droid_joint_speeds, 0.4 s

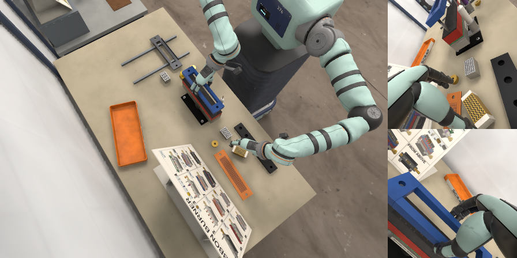R joints 124 20 -98 86 -124 79 -108, 512 116 160, 0 0 -100, 100 5 0, 47, tips 13 9 105, 18 68 106, 4 69 106. L joints 40 89 -36 93 137 -67 -33, 488 394 81, 0 0 -100, -55 84 0, 80, tips 13 7 104, 18 -85 106, 3 -86 106. Torso joints 223. Base. Camera 782 453 940, -18 -26 -95, -85 52 2

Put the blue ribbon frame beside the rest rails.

[0.11, 0.14, 0.03, 0.01, 0.12, 0.07, -0.13, 0.60, 0.000, 0.000, 0.000, 0.000, 0.000, 0.000, 0.000, 0.000, 0.000, 0.28, 0.16, -0.08, 0.48, -0.47, 0.31, 1.02, 0.24, 0.000, -0.020, 0.000, -0.001, 0.030, -0.001, 0.000, 0.019, -0.002, 0.000, 0.000, 0.000, 0.000]
